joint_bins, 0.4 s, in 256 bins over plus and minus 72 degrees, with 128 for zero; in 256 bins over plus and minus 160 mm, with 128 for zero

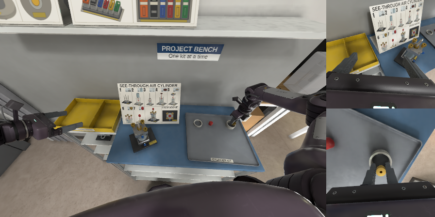R joints 88 65 -124 58 -58 17 -102, 456 -582 60, 0 0 -100, 19 -98 0, 23. L joints 88 105 -92 121 -34 20 -107, 477 330 309, 61 -54 -57, -67 -75 0, 110. Torso joints 846. Base. Camera 131 -15 703, 64 -12 -76, -19 -98 0

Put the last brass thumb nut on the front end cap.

130 129 128 129 126 127 127 0 128 128 128 128 128 128 128 255 128 128 128 128
